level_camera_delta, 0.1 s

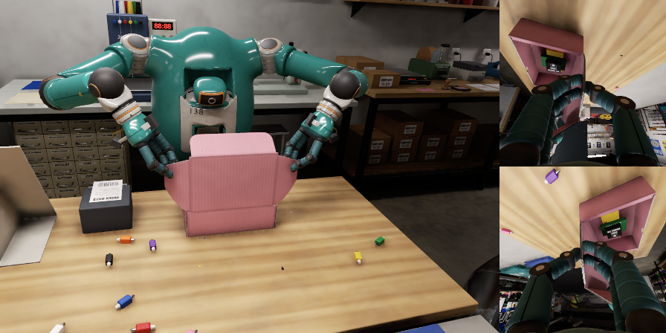R -169 381 764, 56 83 -7, 13 0 99, 0, tips 0 -8 144, 12 6 146, -12 6 146. L 132 381 830, -49 82 -28, 47 -2 -88, 0, tips 0 8 144, 12 -6 146, -12 -7 146. Base. Camera 564, 2 43 90, 100 -5 0

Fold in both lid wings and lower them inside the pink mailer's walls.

R503500509499523500500t500521488i500484492m500484492 L493500508500476501500t500479487i500517492m500517491 B500500500
